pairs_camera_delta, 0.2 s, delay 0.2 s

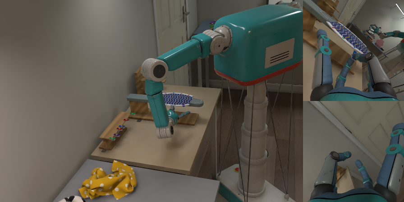R 429 -394 2191, -75 -16 64, 17 89 42, 18, tips 0 -16 123, 96 0 108, 0 16 123, -92 0 112. L 111 50 1694, 24 -41 88, 1 -91 -42, 0, tips 0 8 121, 81 0 120, 0 -5 121, -81 0 120. Base. Camera 988, -10 -87 -48

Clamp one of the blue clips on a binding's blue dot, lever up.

R: grip=+1 thumb thumb_x=+0 thumb_y=+0 thumb_z=+0 index index_x=+0 index_y=+0 index_z=+0 middle middle_x=+0 middle_y=+1 middle_z=+0 ring ring_x=-4 ring_y=+0 ring_z=-4 | L: position x=+2 y=-5 z=+8 rotation rx=+0.0 ry=-0.1 rz=+0.0 thumb thumb_x=+0 thumb_y=-23 thumb_z=-18 index index_x=+5 index_y=+0 index_z=-4 middle middle_x=+0 middle_y=+27 middle_z=-23 ring ring_x=-4 ring_y=+0 ring_z=-3 | base forward=+0 left=+0 turn_left=+0.0
